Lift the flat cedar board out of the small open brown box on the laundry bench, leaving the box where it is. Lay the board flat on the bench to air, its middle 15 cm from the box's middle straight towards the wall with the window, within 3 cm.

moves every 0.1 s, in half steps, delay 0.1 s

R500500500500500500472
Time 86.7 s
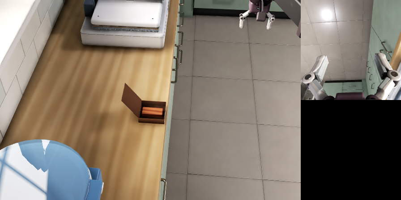C545 R581694523500600501401499510070e588645499

R491500496503494501500
R477500493507486500500
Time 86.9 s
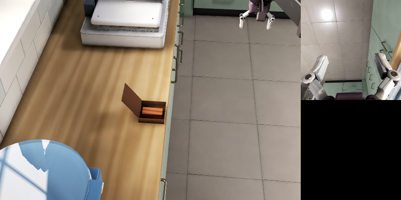C545 R580694523499600501400499508063e588645498

R462498489512478500500
R450498484514470500500
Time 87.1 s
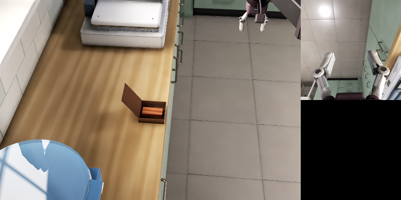C545 R576694522499600506400499501042e585645495

R443498482514468500500
R442496483515468502500
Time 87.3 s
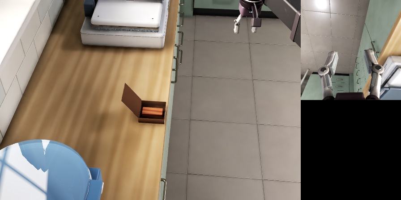C545 R570693520498599511401500488042e580645491

R442496483517466504500
R442496483515466505500
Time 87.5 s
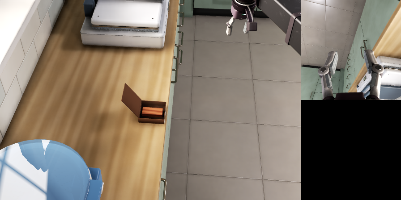C545 R564693518495598517403500476042e576645487

R442494483513466506500
R442494483513466506500
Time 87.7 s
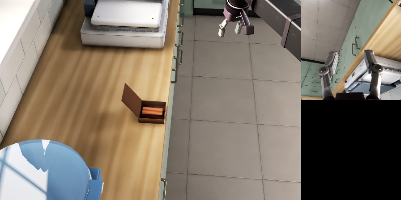C545 R557693516491597521407499463042e572645483

R443494482513466506500
R441494481511466507500
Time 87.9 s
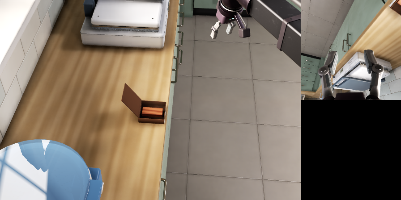C545 R553692515488596524411500455042e570645481

R441494481510466508500
R441494481510466508500
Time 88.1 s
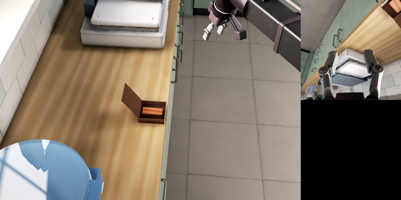C545 R544691512481595526419500441042e565645477

R443494482509466506500
R442494480507466507500
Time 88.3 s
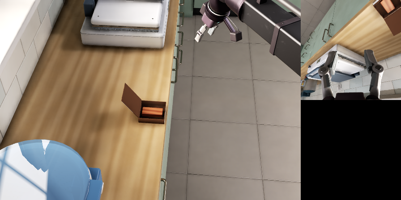C545 R540691510477594526425500433042e564645476

R441492481505466508500
R442492483505466508500
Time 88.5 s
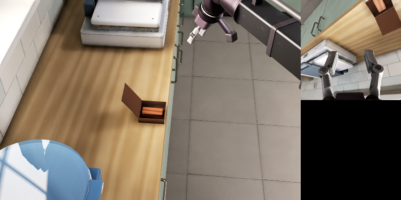C545 R532690508470592525437500422042e559645474

R442494483505466508500
R441494481505466508500
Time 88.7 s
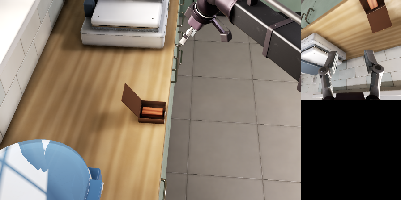C545 R525689506464590523448500415042e556645473

R442494480503466508500
R442494480502466506500
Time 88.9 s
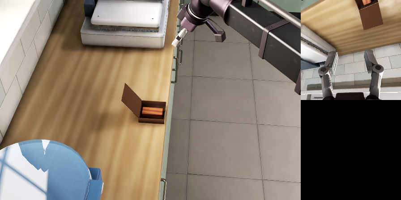C545 R519689504459589519459500409042e552645473

R442494480502466506500
R442496480500466504500
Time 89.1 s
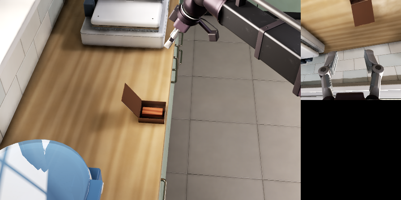C545 R512688501455588514471500404042e548645474

R449496483500470504500
R458498486499476503500
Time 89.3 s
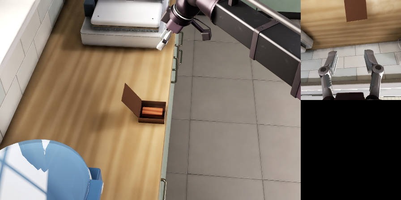C545 R508688500453588510480500402042e546645474

R473498491498484501500
hold
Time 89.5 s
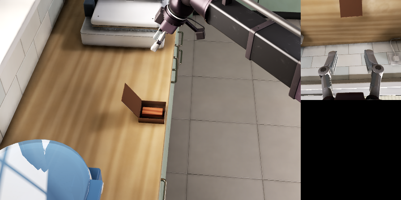C545 R503688498451587505489500401042e542645475

hold
hold
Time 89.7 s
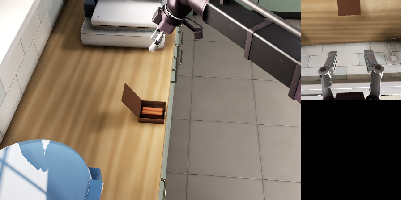C545 R503688498451587505490500401042e541645475

R500502500
R500510500e501510497
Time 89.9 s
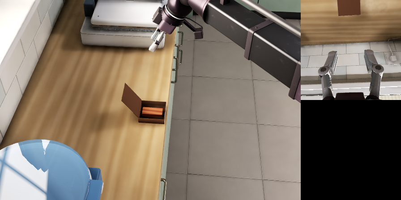C545 R503688498451587505489500401042e541645475

R500518500e501520497
R500528500e501530497
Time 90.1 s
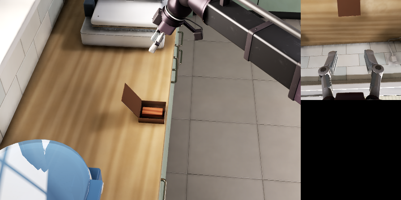C545 R503690498451587505489500401042e541647475

R500538500e499536498
R500548500e499542498
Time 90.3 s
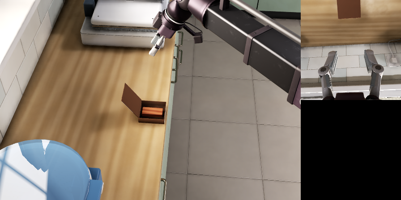C545 R503694498451587505489500401042e541651475

R500554500e497544499
R500554500501500502500e496544500
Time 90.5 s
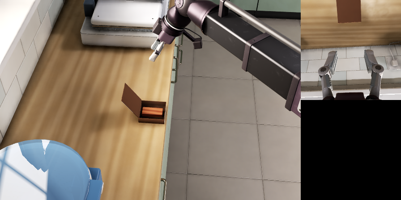C545 R503699498452588505489500401042e541656475

R501554502e497544499
R501556502e497544499
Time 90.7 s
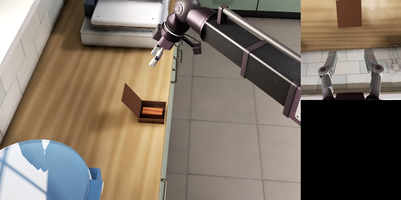C545 R503703498452588505489500401042e541659475

R500554500e498544501
R500552500e499544498
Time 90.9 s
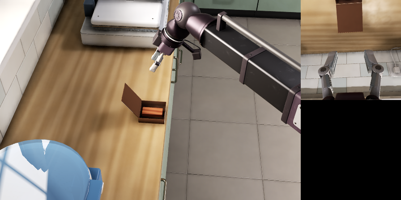C545 R503709498453588505489500401042e541666475

R500556500e497544499
R500556500e497544499
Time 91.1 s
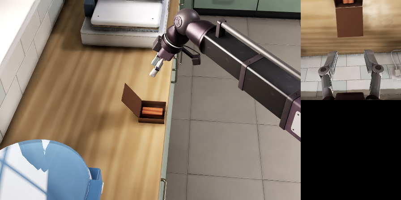C545 R503713498452588505489500401042e541669475

R500556500e497544499
R500554500e500544500
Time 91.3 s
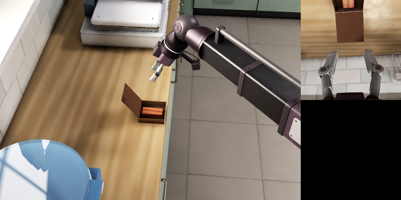C545 R503719498453588505489500401042e541676475

R500554500e500544500
R500552500e500544500
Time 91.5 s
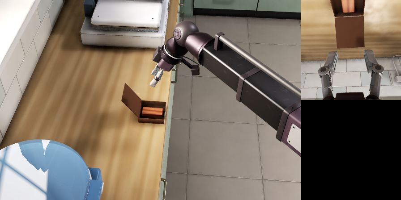C545 R503723498453588505489500401042e541679475

R500554500e498544501
R500556500e498544501
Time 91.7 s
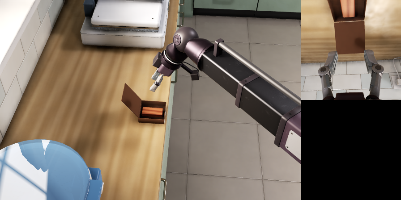C545 R503729498452588505489500401042e541686475

R500556500e498544501
R500554500e500544500
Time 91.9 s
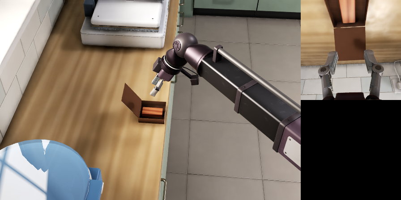C545 R503734498453588505489500401042e541691475

R501554502e500544500
R501554502e500544500
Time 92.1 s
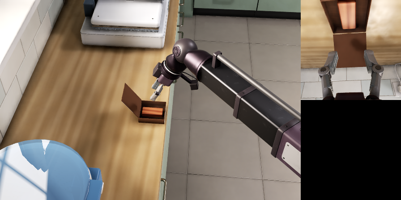C545 R503739498453588505489500401042e541696475

R500552500e500544500
R500546500e502544499
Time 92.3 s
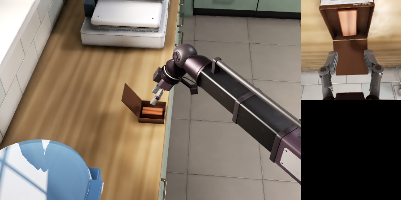C545 R503743498453588505489500401042e541699475

R500536500e504538500
R500524500e502524499
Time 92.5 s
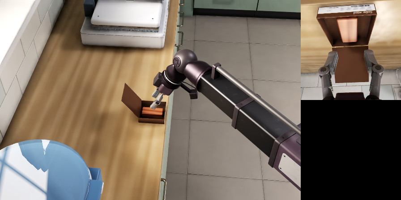C545 R503748498451587505489500401042e541706475

hold
hold
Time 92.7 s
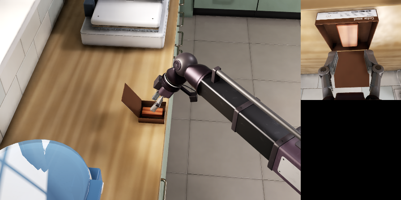C545 R503749498451587505489500401042e541707475

R495500503
R490500506
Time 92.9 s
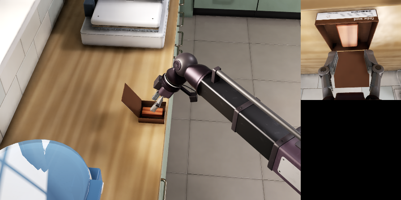C545 R503749498451587505489500401042e541707475

hold
hold
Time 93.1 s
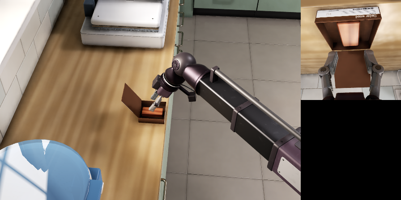C545 R501750499451587505489500401042e540707476

hold
R501504502
R501518502e498516501
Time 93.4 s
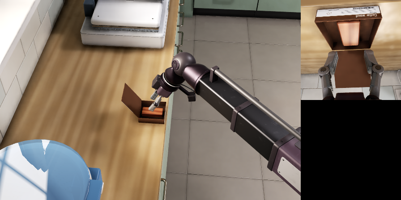C545 R502749499451587505489500401042e540707476

R500534500e497532499
R500544500e497542499
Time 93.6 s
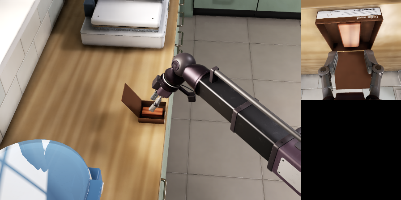C545 R502752499451587505489500401042e540711476

R500540500e497540499
R500526500e498526501
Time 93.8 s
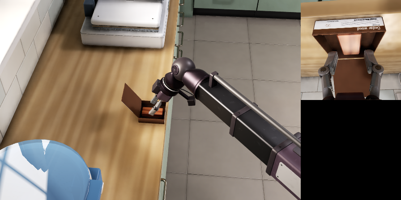C545 R502757499451587505489500401042e540715476

hold
hold
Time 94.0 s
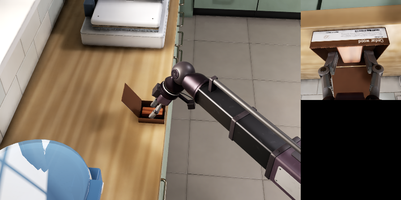C545 R502759499451587505489500401042e540717476

hold
hold
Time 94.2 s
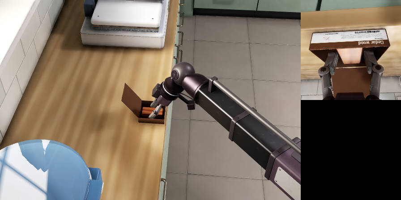C545 R502759499451587505489500401042e540716476

R500500500499500498483
hold
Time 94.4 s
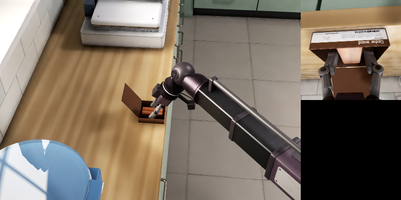C545 R502759499451587505489500401042e540716476

hold
hold
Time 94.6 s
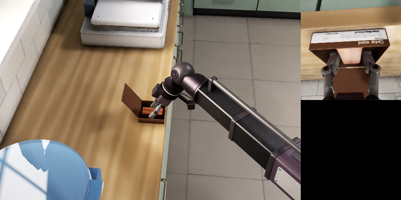C545 R502759499452587505489500401033e540716476

hold
hold
